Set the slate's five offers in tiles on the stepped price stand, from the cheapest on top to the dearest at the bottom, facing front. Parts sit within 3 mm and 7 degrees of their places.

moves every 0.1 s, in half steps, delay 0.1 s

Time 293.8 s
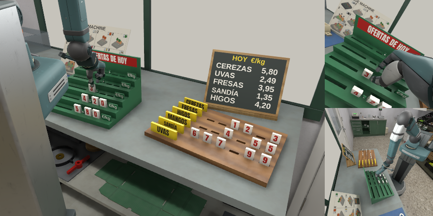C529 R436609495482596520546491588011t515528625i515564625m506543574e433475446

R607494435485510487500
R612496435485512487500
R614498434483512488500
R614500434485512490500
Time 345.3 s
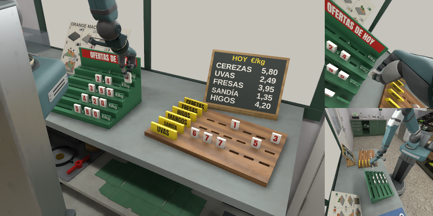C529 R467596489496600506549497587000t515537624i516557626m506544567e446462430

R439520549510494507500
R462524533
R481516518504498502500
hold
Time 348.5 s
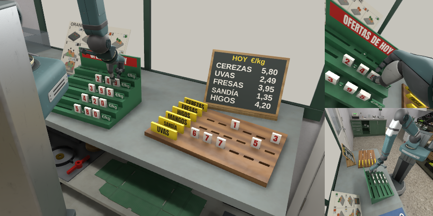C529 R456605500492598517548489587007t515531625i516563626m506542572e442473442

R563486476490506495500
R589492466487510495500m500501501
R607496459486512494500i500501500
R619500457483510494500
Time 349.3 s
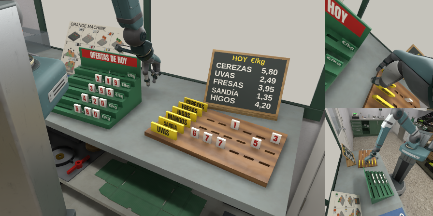C529 R497603484500600497559502581012t515528625i515566626m506544574e459470431

R624512451484506498500
R624512451483506500500
R623512453484506501500
R623514453484504501500
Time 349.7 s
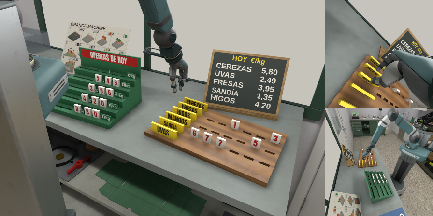C529 R523606474499599485563512577012t515528625i515566626m506544574e471475425

R623518453486502502500
R623520453486502502500
R620522452487500504500
R619526454487498504500
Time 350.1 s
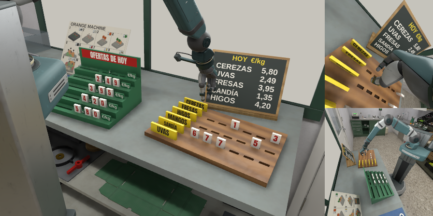C529 R549609464496596474564523574012t515528625i515566626m506544574e483487420

R612532458489498505500
R597534463490498504500
R570534472494498503500
R543532484497498500500
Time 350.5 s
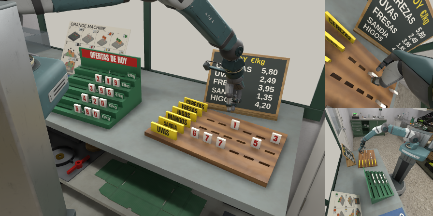C529 R571616454492594466562532572012t515528625i515566626m506544574e494508415

R520520495
R507506499
hold
hold
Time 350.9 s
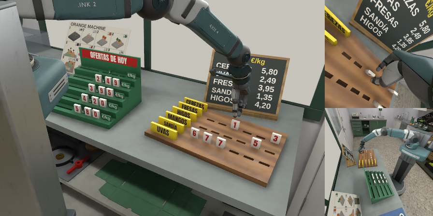C529 R575620453492593465561532572012t515528625i515566626m506544574e496518414

R499518499
R500536497
R500540497
R500532500
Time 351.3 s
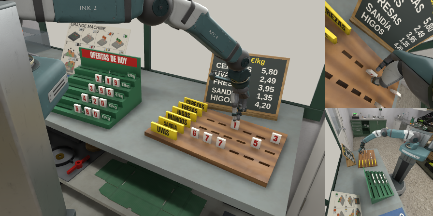C529 R575626453492593465561532572012t515528625i515566626m506544574e496523414

R499524501
R499516501t500506500i500494500
R500508500
Rt500506500i500493500
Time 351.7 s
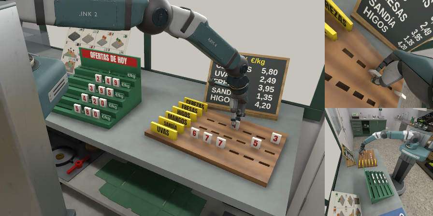C529 R575630453492593465561532572009t515530625i515564626m506544574e496527414

Rt500505500i501493500
Rt500505500i501493500
Rt500505500
Rt500504499i501495498
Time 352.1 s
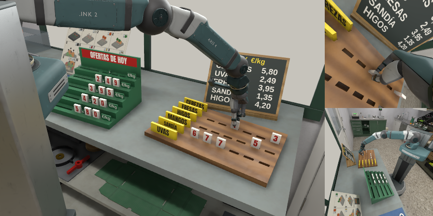C529 R575630453493593465561532572001t515535625i516558627m506544574e496527414

Rt500506498i501493497m500500497
R497500500
R493494504500498500500m500500497
R486490508t501505498m500500497
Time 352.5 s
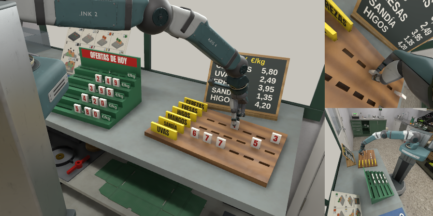C529 R575630453493593465561532572000t515536625i516557626m506544572e496527414

R484492509500498500500
R486494508m500500497
R491490505499498501500
R493484504
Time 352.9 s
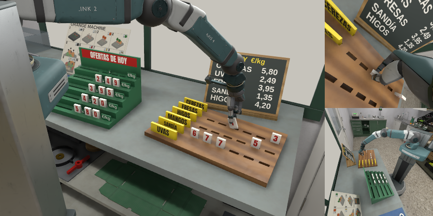C529 R572628455493593465560532573000t516536624i516557626m506544568e495522415

R490472507500498500500t499505499m500500498
R484462509
R464450517503500497500
R440442527506500497500
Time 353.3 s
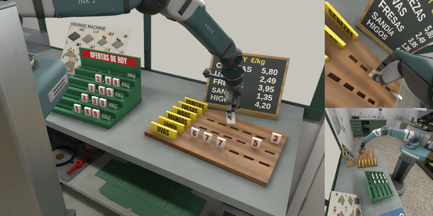C529 R569621457494593465559532574000t515536624i516556626m507544567e494515416

R416440536509500495500
R400444542511502495500
R391450545514502495500
R387456546514500495500
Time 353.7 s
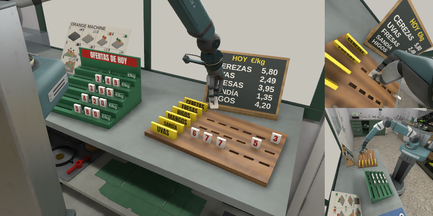C529 R548608466499597474561521576000t515536625i516556626m507544566e483487420

R384462546516500496500
R384466546517500498500
R383470548517498498500
R383472548518496499500
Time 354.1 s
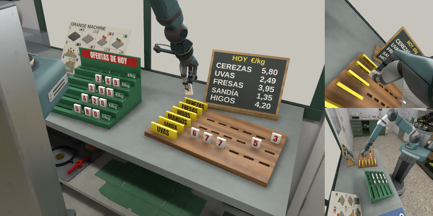C529 R526601475502599485561511578000t515536625i516556626m507544566e473476423

R381474549518496499500
R381476549520494501500
R381480549521494502500
R381482549520494503500
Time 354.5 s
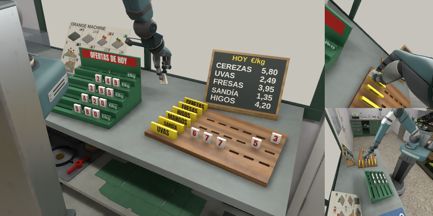C529 R501595486504600500558498581000t515536625i516556626m507544566e461467426

R381484552521492505500
R381486552521490505500
R380488550521490508500
R380490550522490509500
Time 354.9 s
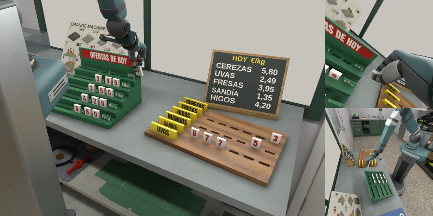C529 R477592497500599516553487584000t515536625i516556626m507544566e449464430

R381494552521490510500
R384500552519490512500
R392506552519490512500
R405510548518490510500t501505498
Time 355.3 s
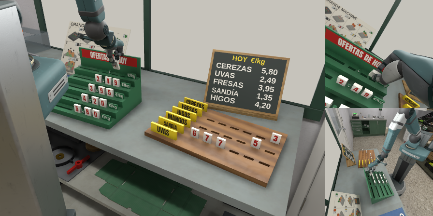C529 R452591509491595530548478585000t515536625i516556626m507544566e438465436

R431518538512494510500
R458522526507496507500
R480516514
R493506504501500501500
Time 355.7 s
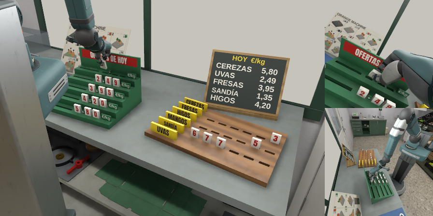C529 R439594516484592537546474585000t516536624i516556626m507544566e432471443

R499500501
hold
R501502501
R505512509500504506500
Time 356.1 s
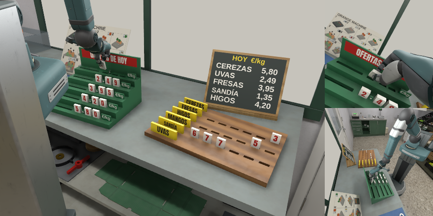C529 R439595517484591537546474585000t516536624i516556626m507544566e432472443

R510522513500508508500
R507524513
R503520509
R501514504
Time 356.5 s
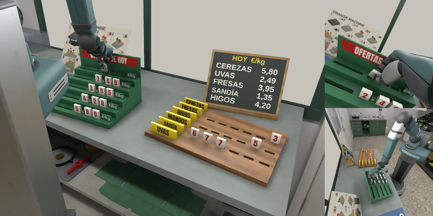C529 R440599519482591538550476583000t516536624i516556626m507544566e433475446

R503512503
R503510503
R501508504
R500504506513498496500
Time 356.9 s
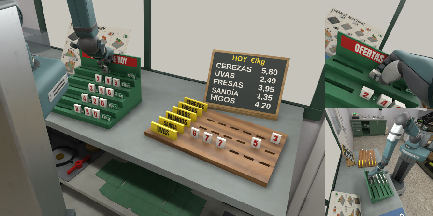C529 R440601520482591538550476583000t516536624i516556626m507544566e433478447

R500504506524496491500
R500506506526496487500
R498508504523494487500
R498506504519496488500
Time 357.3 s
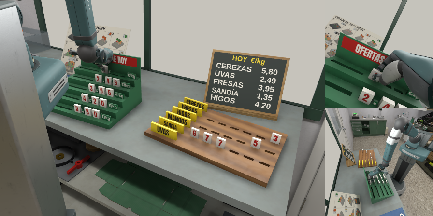C529 R440602522487585551545460580000t516537624i516557626m507544566e434483450

R500506506514496492500
R498504504509498495500
R500502503
hold
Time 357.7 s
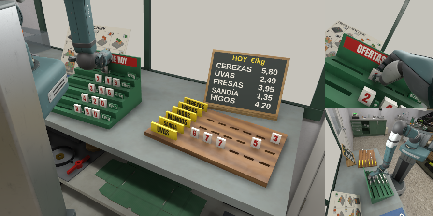C529 R440603522491581557541451577000t516536624i516557626m507544566e434488453

hold
R500500500
hold
hold
hold
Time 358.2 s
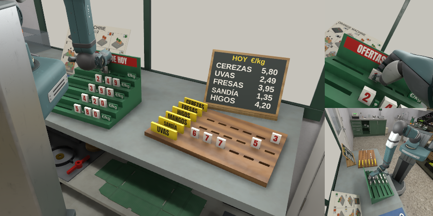C529 R440603522491581558541450577000t516536624i516557626m507544566e434489453

R500500500
hold
hold
hold
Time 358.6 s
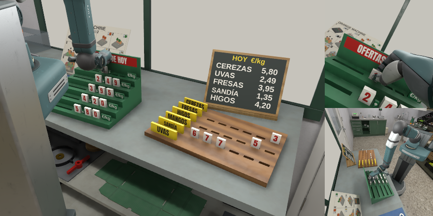C529 R440603522490581558541450577000t516536624i516557626m507544566e434488453

Rt499503500i501495499
Rt500501500i500499500
Rt500499500i500501500
Rt500497500i499503500
Rt500495499i499506499m500500501
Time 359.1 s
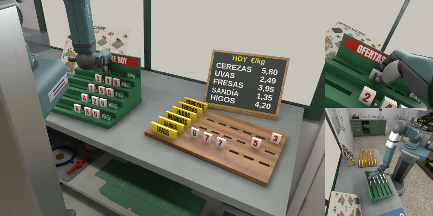C529 R440603522490581558541450577001t516535624i516558626m507544566e434488453

Rt499493500i499508499m500500502
Rt499495500i499506499
Rt500498501i500503500m500500502
R500496500m500500502
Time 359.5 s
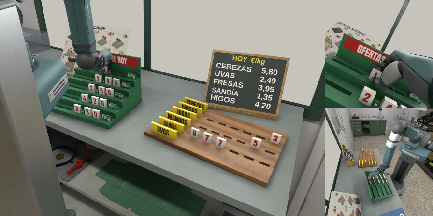C529 R440603522490581558541450577011t515529624i515565625m507544568e434489453

R501482501t500501500i500499500m500500502
R503464500i500499500m500500502
R506444495499502499500m500500502
R517430486497502497500m500500502
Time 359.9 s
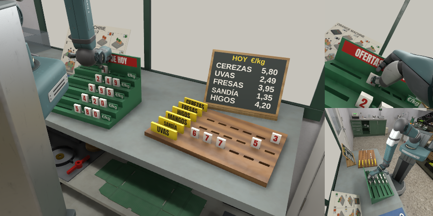C529 R440597522491581558541450577010t515529624i515565625m507544570e433485451

R542424471495506494500m499500502
R568428458492510488500m499500502
R588440450489512486500m500500502
R598454446486514485500m500500502
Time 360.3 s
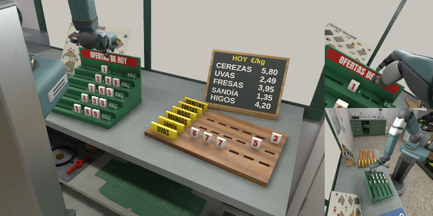C529 R451582515499584554542451577010t515529624i515565625m506544573e436469441

R603466443486516485500
R608474442483516485500
R611482442483516485500
R612486441482516487500
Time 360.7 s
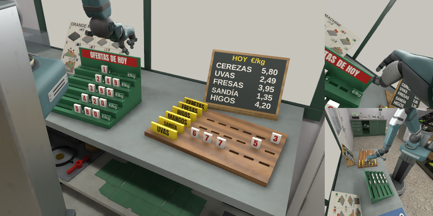C529 R474575502513589544546455577010t515529624i515565625m506544574e443459429

R613492442482516487500
R613494442483516488500
R615498441482514490500
R615502441480514491500
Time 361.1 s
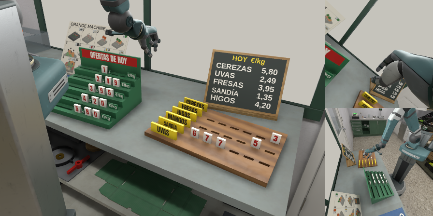C529 R498573489525592530551461577010t515529624i515565625m506544574e450456420

R615506441480514491500
R615508441480512491500
R615512441480512494500
R615514441480510494500
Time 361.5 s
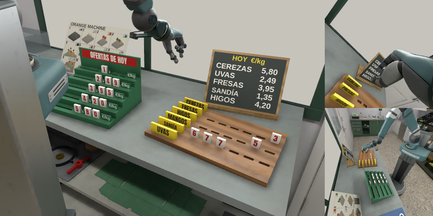C529 R522575476533593514556469577010t515529624i515565625m506544574e458457415

R612518441482510495500
R612520441482508495500
R612524441480506497500
R613528442482506498500
